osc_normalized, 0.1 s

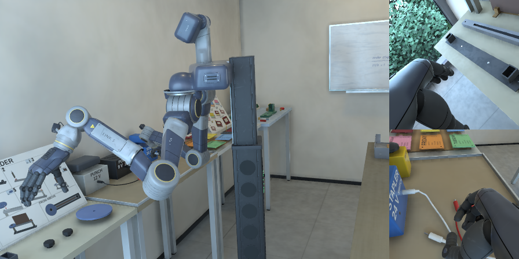R 392 -496 61, 38 -39 -84, -72 -70 0, 10, tips 17 29 107, 17 65 108, 7 43 74, -10 41 66, -21 39 59. L 444 511 242, 7 0 -100, -58 -81 -4, 96, tips 15 12 123, 21 -106 124, 4 -106 125, -13 -107 122, -28 -104 102. Base. Camera -167 1441 610, 17 -96 -20, -98 -16 -7

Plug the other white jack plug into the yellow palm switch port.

[0.013, -0.007, -0.044, 0.004, 0.002, -0.018, 0.80, 0.000, 0.000, 0.000, 0.000, 0.000, 0.000, 0.000, 0.000, 0.000, 0.000, 0.000, 0.000, 0.000, 0.000, 0.000, 0.000, 0.000, 0.000, 0.000, 0.000, 0.000, -1.00, 0.000, 0.000, 0.000, 0.000, 0.000, 0.000, 0.000, 0.000, 0.000, 0.000, 0.000, 0.000, 0.000, 0.000, 0.000, 0.000, 0.000, 0.000]
